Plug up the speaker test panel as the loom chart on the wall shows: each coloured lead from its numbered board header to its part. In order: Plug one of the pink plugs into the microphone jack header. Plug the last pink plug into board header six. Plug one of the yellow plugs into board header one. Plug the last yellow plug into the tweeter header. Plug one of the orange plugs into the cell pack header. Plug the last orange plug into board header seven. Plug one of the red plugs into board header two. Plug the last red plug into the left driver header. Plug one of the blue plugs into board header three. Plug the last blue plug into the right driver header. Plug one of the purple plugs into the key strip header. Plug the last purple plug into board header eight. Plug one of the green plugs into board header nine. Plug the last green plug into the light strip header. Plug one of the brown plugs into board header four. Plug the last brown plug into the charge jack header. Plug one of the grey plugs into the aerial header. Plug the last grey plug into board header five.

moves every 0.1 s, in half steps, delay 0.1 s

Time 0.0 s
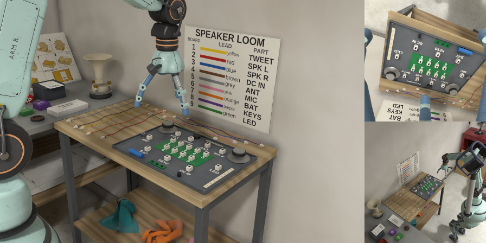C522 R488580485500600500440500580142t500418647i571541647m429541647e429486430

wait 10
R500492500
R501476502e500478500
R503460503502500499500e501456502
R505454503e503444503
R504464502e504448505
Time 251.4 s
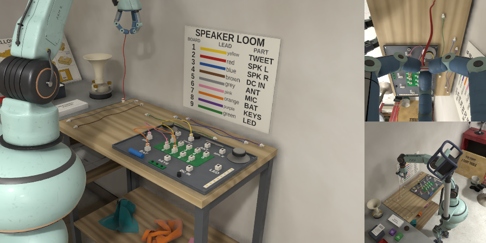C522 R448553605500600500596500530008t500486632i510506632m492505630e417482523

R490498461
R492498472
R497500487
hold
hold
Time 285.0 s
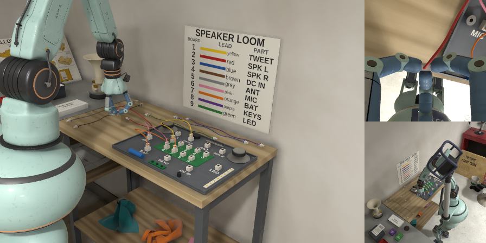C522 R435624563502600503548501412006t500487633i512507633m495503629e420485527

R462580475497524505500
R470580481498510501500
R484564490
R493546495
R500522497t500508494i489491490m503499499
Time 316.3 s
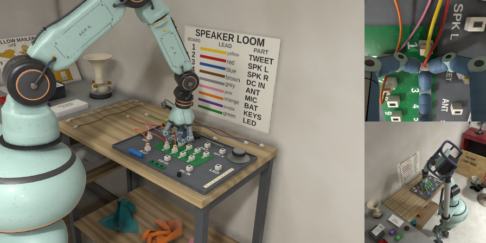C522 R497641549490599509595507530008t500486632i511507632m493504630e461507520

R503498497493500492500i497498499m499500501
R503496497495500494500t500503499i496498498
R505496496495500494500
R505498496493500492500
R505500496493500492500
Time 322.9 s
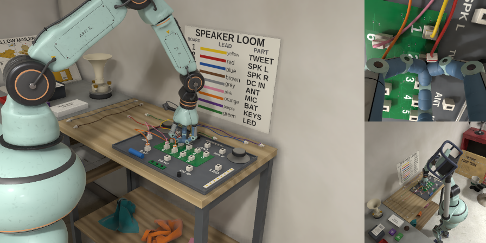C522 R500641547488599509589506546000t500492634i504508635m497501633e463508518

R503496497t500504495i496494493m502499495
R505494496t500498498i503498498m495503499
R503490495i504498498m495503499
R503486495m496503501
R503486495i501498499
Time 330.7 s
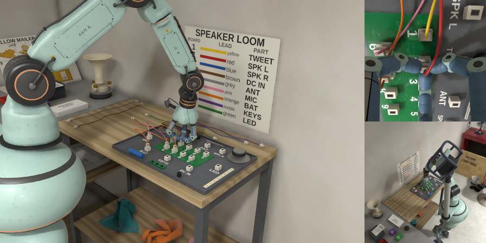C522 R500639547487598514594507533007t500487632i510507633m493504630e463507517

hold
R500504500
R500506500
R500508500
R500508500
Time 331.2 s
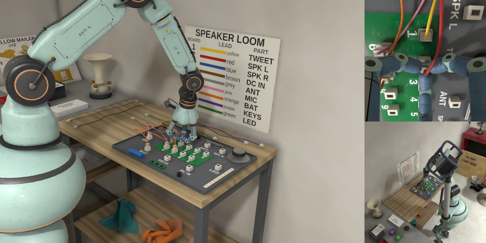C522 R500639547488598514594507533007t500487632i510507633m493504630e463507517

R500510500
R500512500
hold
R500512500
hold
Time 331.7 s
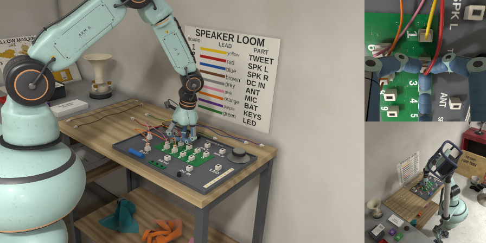C522 R500640547488598514594507533007t500487632i510507633m493504629e463507517

R500512500m511493492
hold
hold
R502512499
R502514499
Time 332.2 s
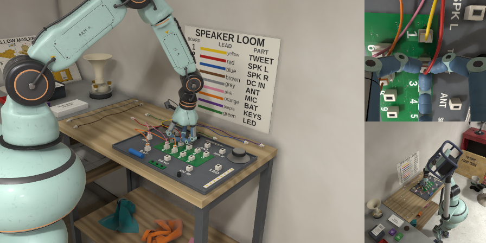C522 R500640547488598514594507533007t500487632i511507633m493504629e463508517

R502514499m513492490
hold
R502510499
R502512499
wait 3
R500506500t500512492i484490486m511493491
R499502498t500504496i492495493m503498497
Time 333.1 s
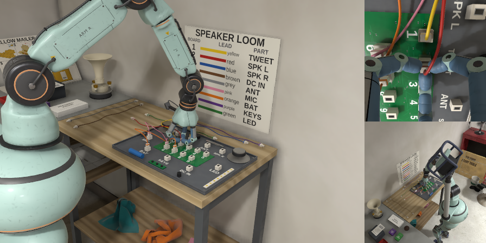C522 R500641547487598514594507533007t500487632i511507633m493504629e464508517

R499500498t500496500i503501499m493504502
Rt500493501i507503500m489506503
R500498500t500492502i508503501m488506504
R502492499t500495501i507503501m493504502
R502482499t500498500i503501500
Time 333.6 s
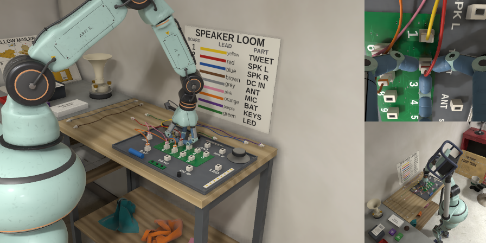C522 R499640547487598514594508533023t500480633i517510633m483510632e463507517

R500474500i501500500
R498464501500494500500i499500500
R497454503500486500500t500501500i499500500m501500500
R492444512499468498500
R483440523497450497500
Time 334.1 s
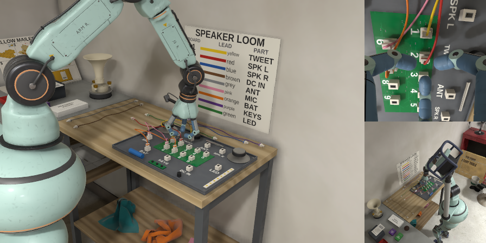C522 R499631547487598513591507540026t500479633i518511633m482511632e458501515

R472448538496440495500
R464464547496436495500
R459478554496434495500
R456484556499434496500
R455492558500434494500
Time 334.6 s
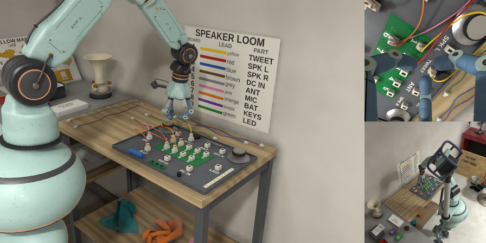C522 R490620559487599502554505584025t500480632i518511633m482511632e448496522

R455496558500432494500
R455498558500434494500
R455498558502434496500
R453498556502434496500
R453498556505434496500
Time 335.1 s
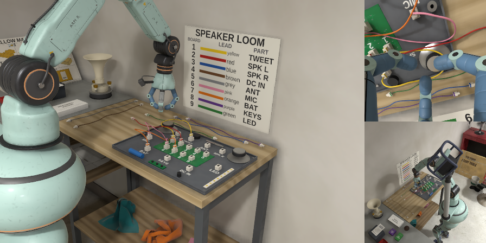C522 R478619574493600496492503600025t500480632i518511633m482511632e440496530

R455498555505436496500
R455498555505436496500
R455498555506436498500
R453500556506434498500
R453504556506434498500
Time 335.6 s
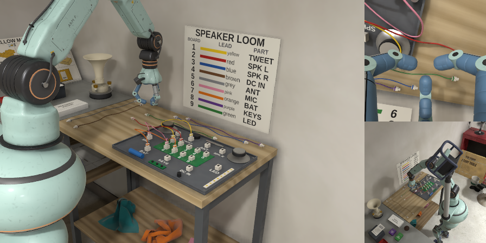C522 R465618590499600498435501576025t500480632i518511633m482511632e433497537

R455510555507434499500
R459518554506434500500
R460526551506432500500
R463538546507434502500
R467548539507436502500
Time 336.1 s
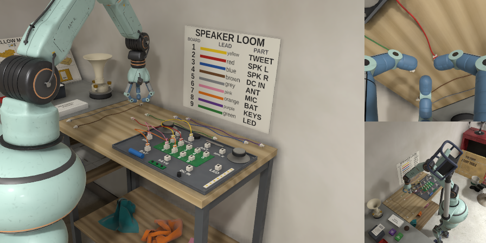C522 R454623604499600503403498522025t500480632i518511633m482511632e429503545

R477556531507442502500
R481562524505448503500
R488554516504466502500
R491542511503484500500
R495522504
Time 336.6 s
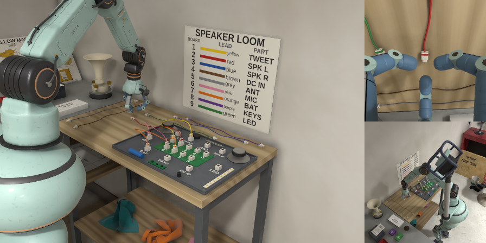C522 R448638611495600506402496478025t500480632i518511633m482511632e430513552

R498506501
R500498500500500500500
R500500500
R500502500
R501512502500508500500
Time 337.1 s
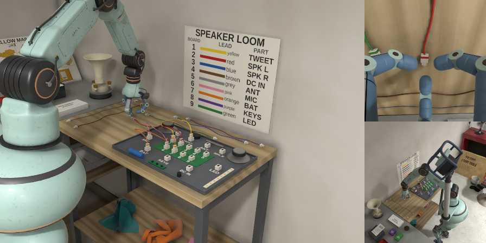C522 R448639612495600506403496477025t500480632i518511633m482511632e430514553

R501524502500512500500
R500528500500508500500
R500526500
R500518500
R500510500
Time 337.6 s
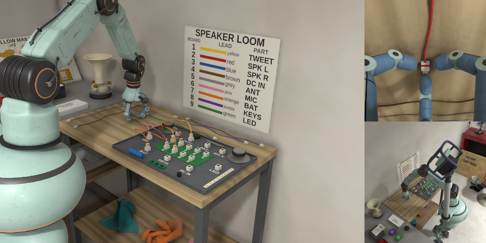C522 R448645612495600506402496483025t500480632i518511633m482511632e431518555

hold
R500502500
Rm499499501
hold
hold
R500504500
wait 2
Rt500505500i496497500m503498501
hold
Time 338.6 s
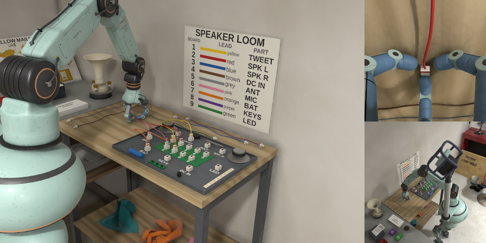C522 R448646612495600506402496483025t500480633i518511633m483510632e431518555

Ri496497500m504498501
Rt500504500i495498500m504498501
Rt500504500i495498500m503498501
Rt500504500i495498500m504498501
Rt500499499i500500499m504497500
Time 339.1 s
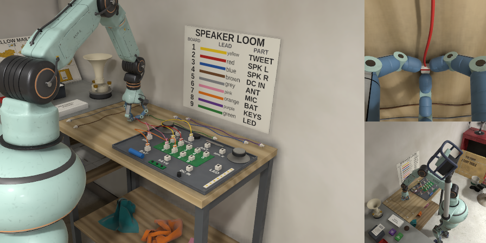C522 R448646612495600506402496483013t500486633i512507634m486508633e431518555

Rt500498499
Rm505497500
Rt500501499i499499499m500500501
Rt500505497i493496496m504498497
Rt500509495i489493492m508496494
Rt500511493i486492489m511493491
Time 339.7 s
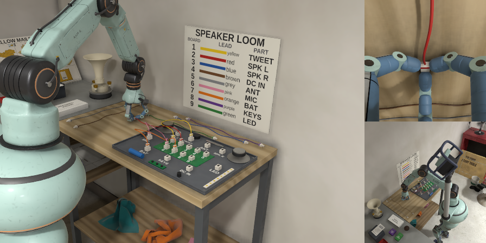C522 R448646612495600506402496483010t500486632i511507632m490506630e431518555

Rt500510494i487492490m510494493
hold
Rm509494494
hold
R502498499
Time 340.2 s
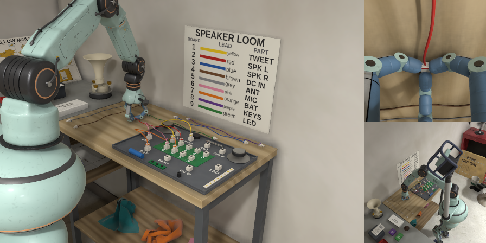C522 R448646612495600506402496483009t500487632i511507632m491506630e431518555

R502478499
R502456499500504500500t500507495i489493491m508495495
R509440495499522498500t500506496i491494493m506497497
R519436489496542498500
R525442486496556498500m506496496
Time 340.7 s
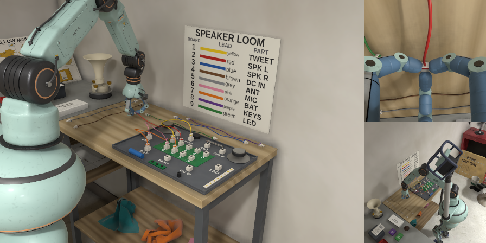C522 R449636611497600506400497495009t500487632i511507632m491506630e430510550

R524458485494562500500t500508495i489493491m508496494
R527466485494566500500i488492490m509495493
R528470486494566500500t500509494
R531470484493568501500i487491489
R531472481493568501500
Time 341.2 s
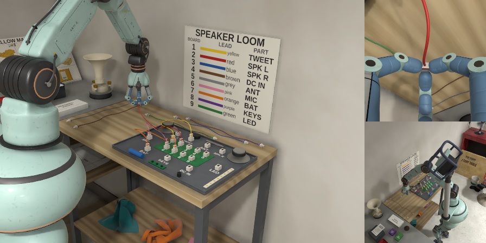C522 R457625607500600502415499553009t500487632i511507632m491506630e431505546

R531474481494566502500
R534474481494566502500
R533478480494566502500
R534480478494566502500
R534480475495568504500
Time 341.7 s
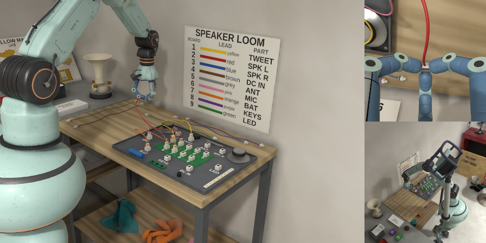C522 R466618601497600497464502593008t500487632i511507632m491505630e435503542

R536482474498568504500
R535486473498566504500
R533490471497564505500
R535492470497566505500
R535494467500566506500
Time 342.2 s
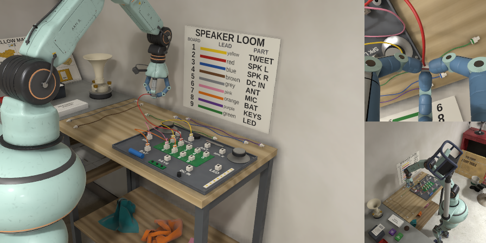C522 R475614594491600498526504596008t500487632i511507632m491505630e440502537

R534496466500568506500
R532500464500566506500
R531504465502566506500
R529508464502566506500
R533512456501564504500
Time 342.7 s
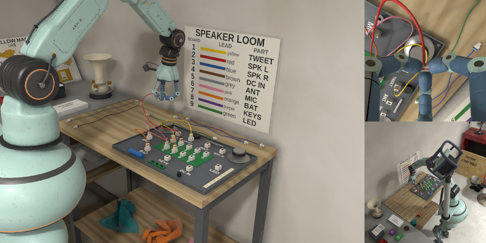C522 R484614585487599506579507561008t500487632i511507632m491505630e446500530

R539520450503558503500
R542538448503538503500
R537556452501516502500
R523556472t500506496i491493492m505498497
R508542491
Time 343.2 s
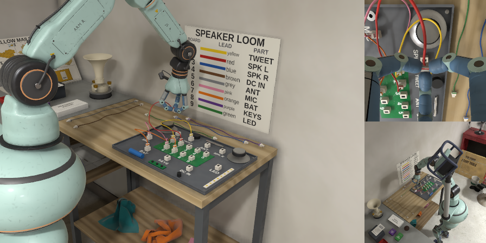C522 R494624572487598512595509529008t500487632i511507632m491505630e453503526

R500524497
hold
hold
hold
hold
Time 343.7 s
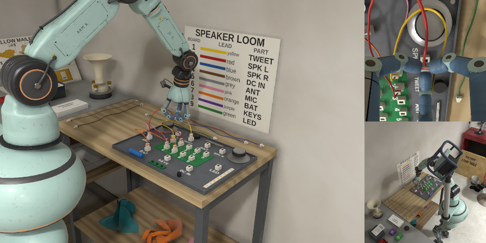C522 R494628572487598512595509529009t500487632i511507632m491506630e454505526

R497518503
R495534504
R495544504
R497546503
R498542501500498500500t500507496i490493493m507496495
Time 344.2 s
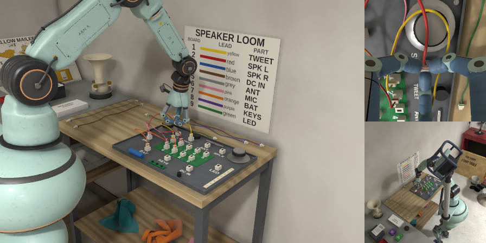C522 R493636572487598512595509529009t500487632i511507632m491506630e457510529

R498534501
R502518499
R503506497
R505502496
R506502495
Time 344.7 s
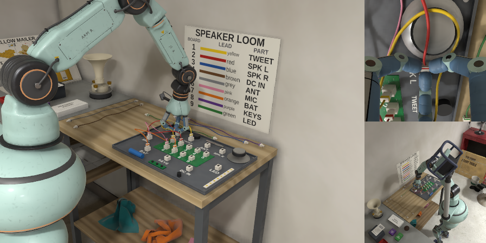C522 R493641572487598512595509530008t500487632i511507632m491505630e459513530

R508502493t500509495i488492491m508495494
R508500493t500510494i487492490m509494493
R509498492497500497500i486492490m509494493
R509498492493500492500i486492489
R508496493491500489500t500511493m508495492
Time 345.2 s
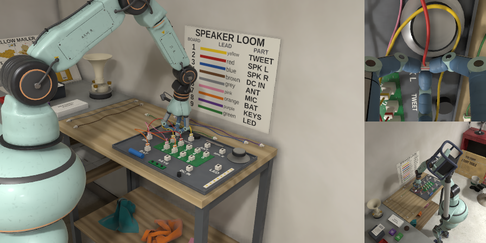C522 R494641571489599510595508530006t500487632i511507632m494504630e458513530

R508496493487500485500
R509494492484500482500
R509494492484500482500i485491489m508496493
R509494492487500485500
R505496496490502488500
